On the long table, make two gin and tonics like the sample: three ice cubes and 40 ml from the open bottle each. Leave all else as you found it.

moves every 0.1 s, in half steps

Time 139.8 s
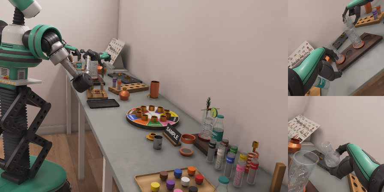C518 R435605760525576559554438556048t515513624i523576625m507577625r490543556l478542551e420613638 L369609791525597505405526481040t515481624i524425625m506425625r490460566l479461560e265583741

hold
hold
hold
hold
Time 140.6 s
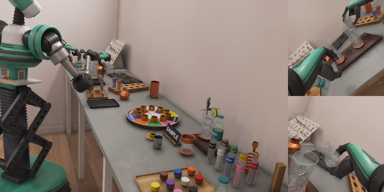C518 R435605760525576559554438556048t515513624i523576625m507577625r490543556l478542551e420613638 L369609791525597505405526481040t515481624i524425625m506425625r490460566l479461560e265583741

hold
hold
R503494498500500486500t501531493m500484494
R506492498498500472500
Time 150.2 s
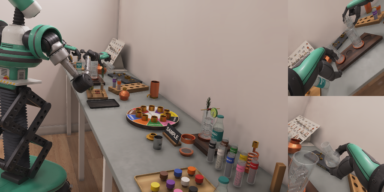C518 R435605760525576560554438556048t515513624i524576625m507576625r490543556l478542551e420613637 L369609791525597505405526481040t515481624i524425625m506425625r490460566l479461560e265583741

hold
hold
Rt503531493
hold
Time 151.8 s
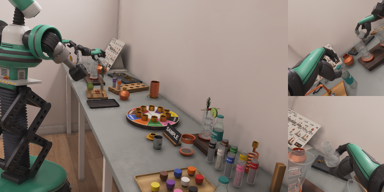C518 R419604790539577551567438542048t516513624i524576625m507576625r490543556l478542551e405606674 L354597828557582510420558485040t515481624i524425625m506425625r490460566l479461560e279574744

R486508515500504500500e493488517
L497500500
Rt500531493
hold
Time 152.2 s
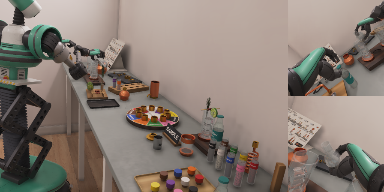C518 R418605792540577551567438541048t515513624i524576625m507576625r490543556l478542551e404605676 L354597828556582510420557485040t515481624i524425625m506425625r490460566l479461560e280574744

hold
R502496499496500488500
R503494498491500477500
R503492498489500474500
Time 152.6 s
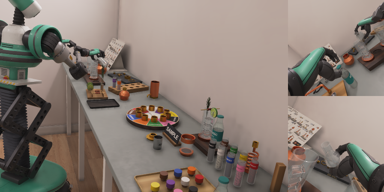C518 R419605791548574548560433543048t515513624i524576625m507576625r490543556l478542551e404604676 L354597828556582510419557485040t515481624i524425625m506425625r490460566l479461560e280574744

R505494497488500472500
R505494497488500472500
R503492498488500472500
R502488499488500472500
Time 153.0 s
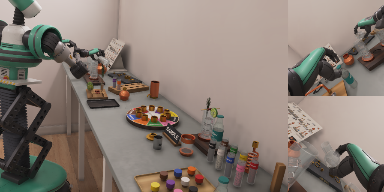C518 R421603791563566541545426550048t515513624i524576625m507576625r490543556l478542551e405603677 L354597828556582510419557485040t515481624i524425625m506425625r490460566l479461560e280574744

R499484498486500473500
R497478500486500473500
R496476501489500474500
R496480501490500475500e507486507
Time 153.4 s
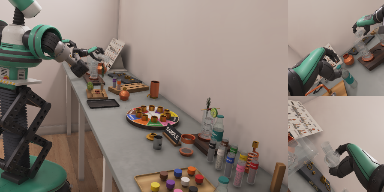C518 R420599791575556535530423557048t515513624i524576625m507576625r490543556l478542551e406601679 L354597828556582510419557485040t515481624i524425625m506425625r490460566l479461560e280574744

R497482500491500480500
R497484500492500486500
R496490501495500489500
R497492500
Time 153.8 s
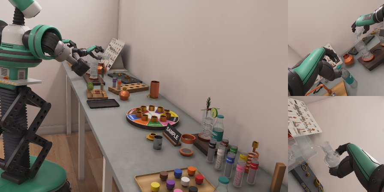C518 R420596791581549533522424561048t515513624i524576625m507576625r490543556l478542551e407599680 L354597828556582510419557485040t515481624i524425625m506425625r490460566l479461560e280574744

R499494498500500497500t502531493
R499496498
R499498498499500498500
hold
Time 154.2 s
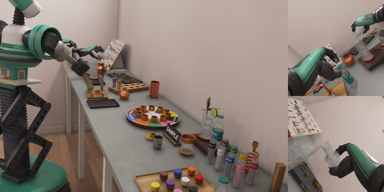C518 R420596791581548532521424561048t515513624i524576625m507576625r490543556l478542551e407599680 L354597828556582510419557485040t515481624i524425625m506425625r490460566l479461560e280574744

hold
R497496500
hold
R500496500499500498500
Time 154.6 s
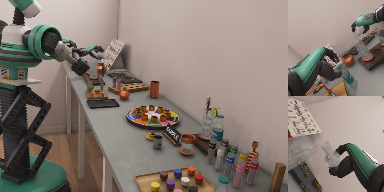C518 R420596791581548532521424561048t515513624i524576625m507576625r490543556l478542551e407599680 L354597828556582510419557485040t515481624i524425625m506425625r490460566l479461560e280574744

hold
R499496498
hold
R499498498500500497500
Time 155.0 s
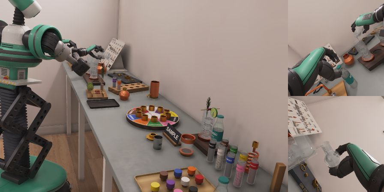C518 R420595791582548532520424562048t515513624i524576625m507576625r490543556l478542551e407599680 L354597828556582510419557485040t515481624i524425625m506425625r490460566l479461560e280574744

hold
hold
R499496498
R499496498499500498500
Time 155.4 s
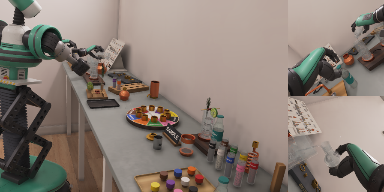C518 R420595791582547532519424562048t515513624i524576625m507576625r490543556l478542551e407599680 L354597828556582510419557485040t515481624i524425625m506425625r490460566l479461560e280574744

hold
R498496501
hold
R499496498499500498500
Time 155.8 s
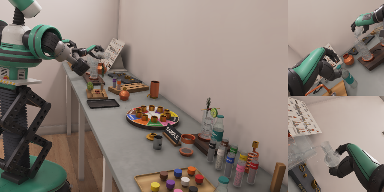C518 R420595791583547532519424562048t515513624i524576625m507576625r490543556l478542551e407598680 L354597828556582510419557485040t515481624i524425625m506425625r490460566l479461560e280574744

R500498497500500500500
R502508496505500511500
R503516498512500524500
R503520498514500530500
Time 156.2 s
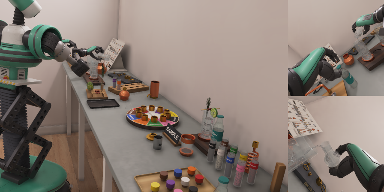C518 R421597791578552534526423559048t515513624i524576625m507576625r490543556l478542551e407600679 L354597828556582510419557485040t515481624i524425625m506425625r490460566l479461560e280574744

R502520496514500530500
R502520496514500530500
R502518499514500527500
R499512498514500527500e501506494
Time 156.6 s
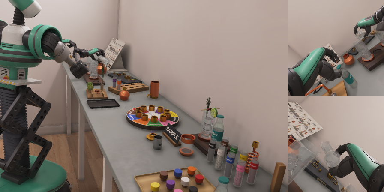C518 R420603791563566541545426550048t515513624i524576625m507576625r490543556l478542551e405603677 L354597828556582510419557485040t515481624i524425625m506425625r490460566l479461560e280574744

R497504500514500530500
R497502500514500530500
R496502501514500530500
R494502502514500530500
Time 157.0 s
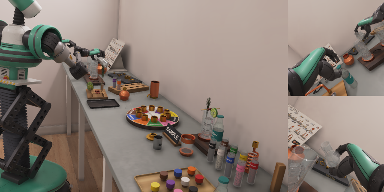C518 R419605791547574548561433543048t515513624i524576625m507576625r490543556l478542551e405604677 L354597828556582510419557485040t515481624i524425625m506425625r490460566l479461560e280574744

R494500502513500525500
R494500499508500514500
R497498500
hold
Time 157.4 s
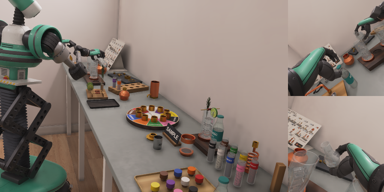C518 R418605792540576551567438540048t515513624i524576625m507576625r490543556l478542551e404605676 L354597828556582510419557485040t515481624i524425625m506425625r490460566l479461560e279574744

R499496498500500500500
hold
hold
hold
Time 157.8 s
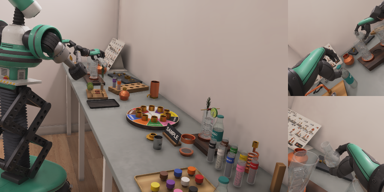C518 R418605792540576551567438540048t515513624i524576625m507576625r490543556l478542551e404605676 L354597828556582510419557485040t515481624i524425625m506425625r490460566l479461560e279574744

hold
hold
hold
hold
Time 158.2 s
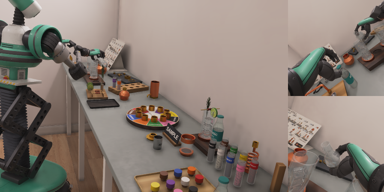C518 R418605792540576551567438540048t515513624i524576625m507576625r490543556l478542551e404605676 L354597828556582510419557485040t515481624i524425625m506425625r490460566l479461560e279574744

hold
R502496499494500487500
R505494497488500476500
R505492497486500470500
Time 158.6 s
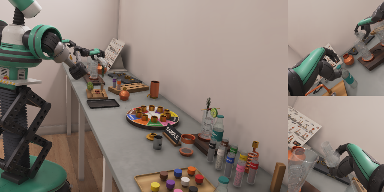C518 R419605791546574548562434543048t515513624i524576625m507576625r490543556l478542551e404604676 L354597828556582510419557485040t515481624i524425625m506425625r490460566l479461560e280574744

R505494497485500469500
R503494498485500469500
R500492497486500470500e509486506
R500484497486500470500
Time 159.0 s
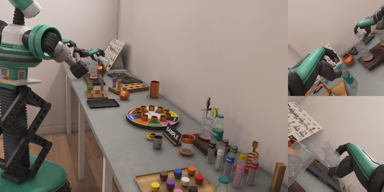C518 R420603791565565540543426551048t515513624i524576625m507576625r490543556l478542551e406602677 L354597828556582510419557485040t515481624i524425625m506425625r490460566l479461560e280574744

R499476498485500469500
R496474501485500469500
R496474501486500470500
R496478501490500475500
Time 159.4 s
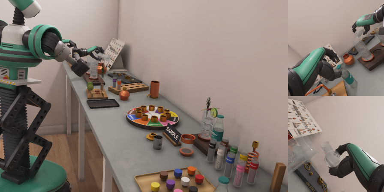C518 R421597791578552534526424559048t515513624i524576625m507576625r490543556l478542551e407600679 L354597828556582510419557485040t515481624i524425625m506425625r490460566l479461560e280574744

R496482501491500480500
R496486501492500486500
R496488501495500489500
hold
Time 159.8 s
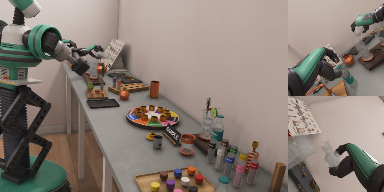C518 R420595791583546531518424563048t515513624i524576625m507576625r490543556l478542551e407598680 L354597828556582510419557485040t515481624i524425625m506425625r490460566l479461560e280574744

hold
R499496498499500498500
hold
hold
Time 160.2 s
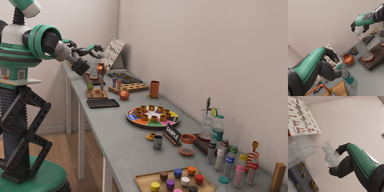C518 R420594791584545531517424563048t515513624i524576625m507576625r490543556l478542551e407598680 L354597828556582510419557485040t515481624i524425625m506425625r490460566l479461560e280574744

hold
R500498500500500497500
R500498500500500500500
R503506498506500513500
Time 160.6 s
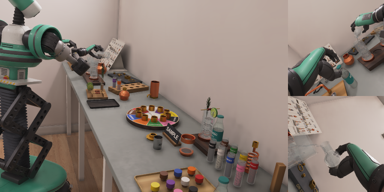C518 R420595791583546531518424563048t515513624i524576625m507576625r490543556l478542551e407598680 L354597828556582510419557485040t515481624i524425625m506425625r490460566l479461560e280574744

R504516495512500524500
R504522495514500530500
R503522498515500531500
R503524498515500531500
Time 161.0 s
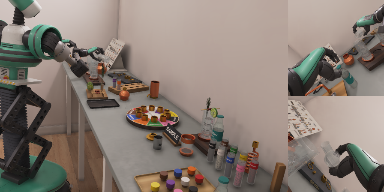C518 R421600791571560537535424555048t515513624i524576625m507576625r490543556l478542551e406601679 L354597828556582510419557485040t515481624i524425625m506425625r490460566l479461560e280574744

R502520499514500530500e501508492
R499514498514500530500
R499506498515500531500
R497502500515500531500
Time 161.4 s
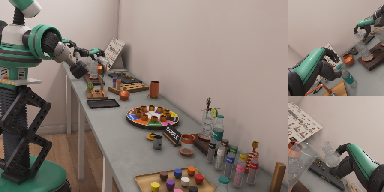C518 R420604791558570543551428548048t515513624i524576625m507576625r490543556l478542551e405603677 L354597828556582510419557485040t515481624i524425625m506425625r490460566l479461560e280574744

R496502501514500530500
R493502500514500530500
R493500500514500527500
R496500501509500516500
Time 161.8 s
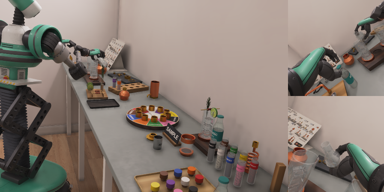C518 R418605792540576551567438541048t515513624i524576625m507576625r490543556l478542551e404605676 L354597828556582510419557485040t515481624i524425625m506425625r490460566l479461560e280574744

hold
hold
R499496498500500500500
hold
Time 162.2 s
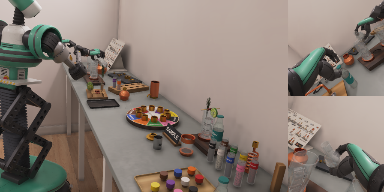C518 R418605792539576551567438541048t515513624i524576625m507576625r490543556l478542551e404605676 L354597828556582510419557485040t515481624i524425625m506425625r490460566l479461560e280574744

hold
hold
hold
hold
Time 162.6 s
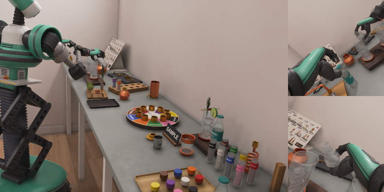C518 R418605792539576551567438541048t515513624i524576625m507576625r490543556l478542551e404605676 L354597828556582510419557485040t515481624i524425625m506425625r490460566l479461560e280574744

hold
hold
hold
hold
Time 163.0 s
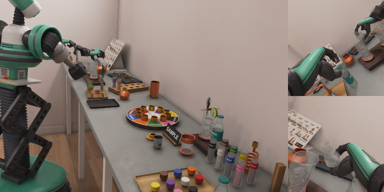C518 R418605792539576551567438541048t515513624i524576625m507576625r490543556l478542551e404605676 L354597828556582510419557485040t515481624i524425625m506425625r490460566l479461560e280574744

R512484486 L478494489498496504500
R525468473 L452488477495492511500
R534454461e537496476 L429484465494490516500
R538450453 L417480456492488520500e385506483
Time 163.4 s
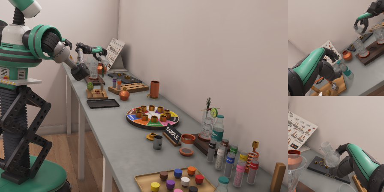C518 R424598786539576551567438540048t515513624i524576625m507576625r490543556l478542551e408605673 L342595823548587511416549478040t515481624i524425625m506425625r490460566l479461560e264580742

R538460443 L412482452492488523500
R531476436 L412482452490488524500
R527486434 L413480454489486522500
R522492438 L412480455489486522500
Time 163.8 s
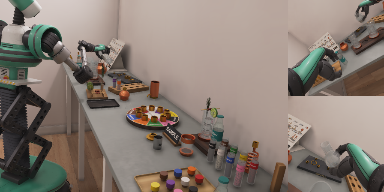C518 R431594772539576551568438540048t515513624i524576625m507576625r490543556l478542551e416607663 L322592812531595509412532465040t515481624i524425625m506425625r490460566l479461560e242577737

R517494451 L410480456490488524500
R514490468 L410480456490488524500
R507494485 L411482457492486523500
R502496496 L412482459492486523500
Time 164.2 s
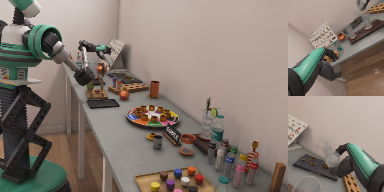C518 R434593767539577551568438541048t515513624i524576625m507576625r490543556l478542551e419608657 L305589804515599506412516456040t515481624i524425625m506425625r490460566l479461560e227570729

L422484462491488521500
L433484467493492517500
L449488477494494512500
L467492484494496509500
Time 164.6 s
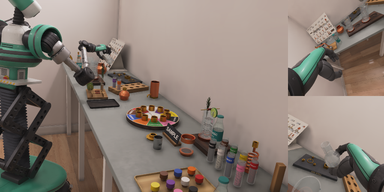C518 R434592767539577551568438540048t515513624i524576625m507576625r490543556l478542551e419608657 L289586796502600501415502448040t515481624i524425625m506425625r490460566l479461560e219564722

L483496493496498505500
hold
hold
hold
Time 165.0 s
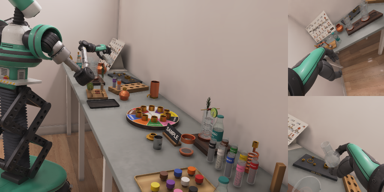C518 R434593767539577551568438540048t515513624i524576625m507576625r490543556l478542551e419608657 L288586795500600500415500448040t515481624i524425625m506425625r490460566l479461560e218564721

B498498498
B494492491
B487483482
B481474474
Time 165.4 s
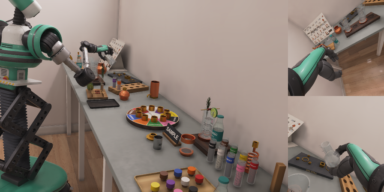C518 R440593758541577549569438538048t515513624i524576625m507576625r490543556l478542551e421608650 L296587792501600499413500451040t515481624i524425625m506425625r490460566l479461560e223564720

L506492488 B476468467
B472464462
B469462459
B469461458
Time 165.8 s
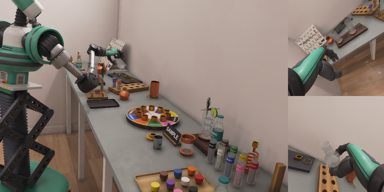C518 R464593724547577544573439530048t515513624i524576625m507576625r490543556l478542551e431608622 L324586775500600500408500461040t515481624i524425625m506425625r490460566l479461560e241564713

B471463460
B474467465
B479473471
B485480478
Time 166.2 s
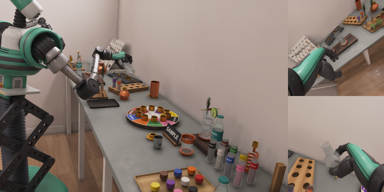C518 R478593695550577540576439522048t515513624i524576625m507576625r490543556l478542551e437608593 L344585759500600500405500470040t515481624i524425625m506425625r490460566l479461560e258564705

B491488487
B496494494
B497492493
B493483484
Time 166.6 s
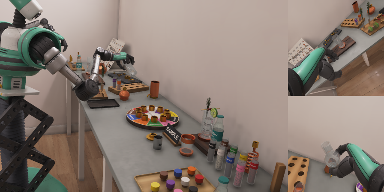C518 R483593686552577538576438520048t515513624i524576625m507576625r490543556l478542551e438608585 L351586755500600499404500474040t515481624i524425625m506425625r490460566l479461560e263564702

B488473475
B485464467
L505490487 B482458462
B480455459
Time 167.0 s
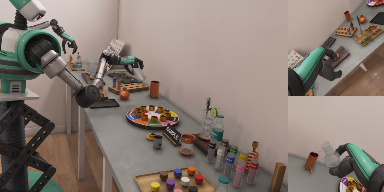C518 R500593653556577532578439512048t515513624i524576625m507576625r490543556l478542551e444608562 L376585735500600500401500484040t515481624i524425625m506425625r490460566l479461560e280564695

B480455459
B482457460
B484462464
B486468470
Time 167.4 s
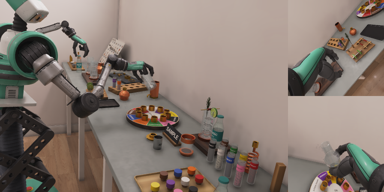C518 R514593616559577526579439503048t515513624i524576625m507576625r490543556l478542551e448608531 L400585712500600500400500495040t515481624i524425625m506425625r490460566l479461560e302564683

B490476478
B494486487
B498494494
B499491492
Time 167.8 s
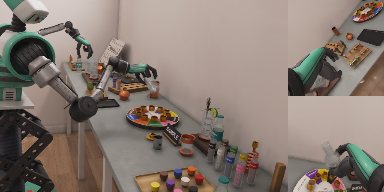C518 R517592605560577524579438500048t515513624i524576625m507576625r490543556l478542551e448608519 L407585704500600500400500499040t515481624i524425625m506425625r490460566l479461560e309564677

B498480483
B496467472
B494457464
B493450459
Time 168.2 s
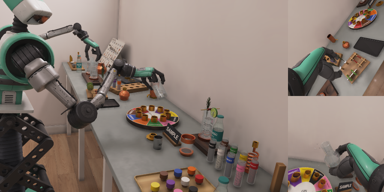C518 R528593576562577518578438493048t515513624i524576625m507576625r490543556l478542551e451608500 L428586686500600499400500508040t515481624i524425625m506425625r490460566l479461560e325564669

B492448456
B492449456
B493453459
B495459464
